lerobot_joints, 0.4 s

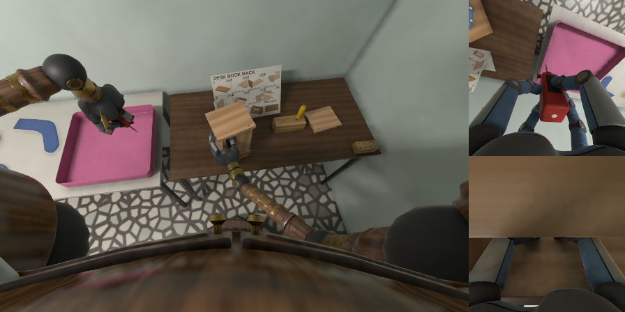R joints -83 -9 36 77 -129 -28 4, 623 100 199, 90 43 0, -31 64 -71, 41, tips 0 -30 179, 31 0 179, 0 31 179, -31 0 178. L joints 86 85 -102 131 64 -80 29, 536 449 459, 23 11 -97, -93 33 -18, 31, tips 0 25 176, 14 -12 172, -21 -25 175, -34 13 179. Torso joints 615. Base. Camera 96 5 1077, 42 1 -91, 2 -100 0
{"right_j1.pos": -82.7, "right_j2.pos": -9.3, "right_j3.pos": 36.2, "right_j4.pos": 76.6, "right_j5.pos": -129.5, "right_j6.pos": -28.0, "right_j7.pos": 4.0, "right_grip.pos": 21, "right_thumb_x.pos": 0.0, "right_thumb_y.pos": -30.2, "right_thumb_z.pos": 178.9, "right_index_x.pos": 31.1, "right_index_y.pos": 0.1, "right_index_z.pos": 178.6, "right_middle_x.pos": -0.1, "right_middle_y.pos": 30.6, "right_middle_z.pos": 179.1, "right_ring_x.pos": -31.4, "right_ring_y.pos": -0.1, "right_ring_z.pos": 178.5, "left_j1.pos": 85.9, "left_j2.pos": 84.6, "left_j3.pos": -101.9, "left_j4.pos": 130.5, "left_j5.pos": 63.8, "left_j6.pos": -79.9, "left_j7.pos": 29.0, "left_grip.pos": 16, "left_thumb_x.pos": 0.0, "left_thumb_y.pos": 25.5, "left_thumb_z.pos": 175.6, "left_index_x.pos": 14.4, "left_index_y.pos": -11.7, "left_index_z.pos": 171.8, "left_middle_x.pos": -21.3, "left_middle_y.pos": -25.0, "left_middle_z.pos": 175.5, "left_ring_x.pos": -34.4, "left_ring_y.pos": 13.0, "left_ring_z.pos": 178.9, "t1.pos": 615.2, "forward.pos": 0.0, "left.pos": 0.0, "turn_left.pos": 0.0}

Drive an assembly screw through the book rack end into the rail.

{"right_j1.pos": -82.7, "right_j2.pos": -9.3, "right_j3.pos": 36.2, "right_j4.pos": 76.6, "right_j5.pos": -129.5, "right_j6.pos": -28.0, "right_j7.pos": 3.9, "right_grip.pos": 13, "right_thumb_x.pos": 0.0, "right_thumb_y.pos": -22.2, "right_thumb_z.pos": 179.0, "right_index_x.pos": 23.8, "right_index_y.pos": 0.1, "right_index_z.pos": 178.7, "right_middle_x.pos": -0.1, "right_middle_y.pos": 21.1, "right_middle_z.pos": 179.3, "right_ring_x.pos": -25.3, "right_ring_y.pos": -0.1, "right_ring_z.pos": 178.6, "left_j1.pos": 85.9, "left_j2.pos": 84.6, "left_j3.pos": -101.9, "left_j4.pos": 130.6, "left_j5.pos": 63.8, "left_j6.pos": -79.9, "left_j7.pos": 29.1, "left_grip.pos": 8, "left_thumb_x.pos": 2.0, "left_thumb_y.pos": -3.2, "left_thumb_z.pos": 155.9, "left_index_x.pos": -13.6, "left_index_y.pos": -3.8, "left_index_z.pos": 150.8, "left_middle_x.pos": -8.3, "left_middle_y.pos": 17.0, "left_middle_z.pos": 145.5, "left_ring_x.pos": 19.6, "left_ring_y.pos": 7.0, "left_ring_z.pos": 140.0, "t1.pos": 615.3, "forward.pos": 0.0, "left.pos": 0.1, "turn_left.pos": 0.0}
